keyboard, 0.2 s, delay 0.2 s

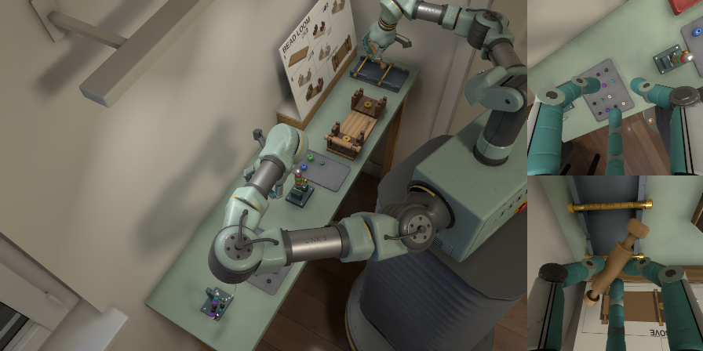R 263 1199 1289, -16 97 18, -90 -7 -43, 22, tips 0 -22 146, 14 11 144, -14 11 144. L -110 1048 679, -30 93 21, 53 -2 85, 42, tips 0 29 147, 25 -14 147, -25 -14 146. Base. Camera 1309, -9 83 55, 99 11 0

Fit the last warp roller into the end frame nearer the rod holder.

R> a2 r12 s16 i5 q20 l5 x15
